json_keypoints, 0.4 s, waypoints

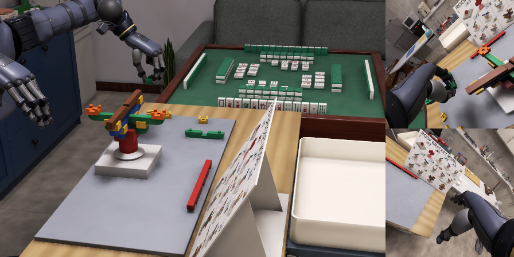R 424 -334 329, 0 0 -100, 100 0 0, 96, tips 15 -12 123, 21 106 124, 4 106 125, -13 107 122, -28 104 102. L 480 228 218, 5 0 -100, -100 0 -5, 11, tips 15 -34 124, 24 -60 125, 7 -60 125, -10 -42 56, -22 -42 51. Camera 1033 -1199 743, -26 87 -41, 96 28 -2
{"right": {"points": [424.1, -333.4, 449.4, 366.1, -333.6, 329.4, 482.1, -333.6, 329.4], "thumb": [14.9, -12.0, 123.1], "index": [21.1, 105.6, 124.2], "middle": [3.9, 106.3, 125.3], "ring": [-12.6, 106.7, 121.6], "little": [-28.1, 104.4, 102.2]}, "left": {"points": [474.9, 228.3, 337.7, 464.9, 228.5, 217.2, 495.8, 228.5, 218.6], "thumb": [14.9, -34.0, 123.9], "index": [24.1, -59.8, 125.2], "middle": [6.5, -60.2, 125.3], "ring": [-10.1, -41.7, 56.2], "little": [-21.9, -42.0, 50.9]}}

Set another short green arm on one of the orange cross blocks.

{"right": {"points": [424.2, -333.8, 449.2, 366.2, -333.8, 329.2, 482.2, -333.8, 329.2]}, "left": {"points": [432.9, 147.5, 363.9, 428.5, 147.5, 243.6, 448.5, 148.0, 244.5], "thumb": [16.7, -50.2, 118.3], "index": [22.6, -52.4, 122.7], "middle": [5.5, -52.1, 121.1], "ring": [-10.1, -43.7, 55.3], "little": [-21.5, -42.2, 50.6]}}
